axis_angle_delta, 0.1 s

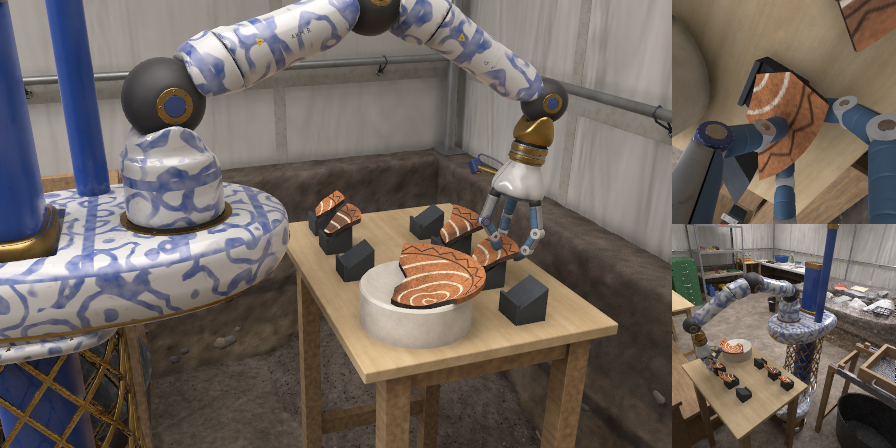R 593 -17 70, -24 -2 -97, 97 -4 -24, 33, tips 0 -5 142, 29 18 146, -29 18 147. Base. Camera 23 -925 529, 27 89 -37, 96 -29 -1

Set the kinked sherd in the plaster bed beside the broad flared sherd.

position: 0.1 0.0 0.6; gripper: 3.0; thumb: 0.0 0.7 -0.4; index: 0.1 -0.1 0.0; middle: 0.1 -0.2 -0.1
base: 0.0 0.0 0.0
